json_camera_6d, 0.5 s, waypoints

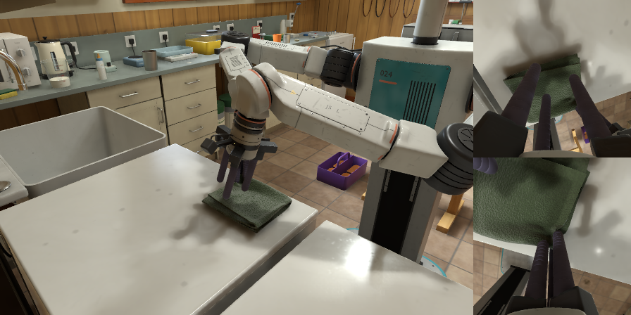R 14 61 885, -6 98 17, -95 0 -31, 10. L -14 68 757, -25 84 48, -69 -50 53, 57. Camera 488, -2 -89 -46
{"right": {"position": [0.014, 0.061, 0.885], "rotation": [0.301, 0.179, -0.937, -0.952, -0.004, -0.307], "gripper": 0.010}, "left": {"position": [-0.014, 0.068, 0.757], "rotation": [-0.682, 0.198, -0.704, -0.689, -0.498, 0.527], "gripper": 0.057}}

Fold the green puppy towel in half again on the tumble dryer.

{"right": {"position": [0.013, 0.061, 0.885], "rotation": [0.301, 0.176, -0.937, -0.952, 0.001, -0.306], "gripper": 0.006}, "left": {"position": [-0.065, 0.055, 0.808], "rotation": [-0.890, 0.040, -0.453, -0.375, -0.628, 0.682], "gripper": 0.057}}
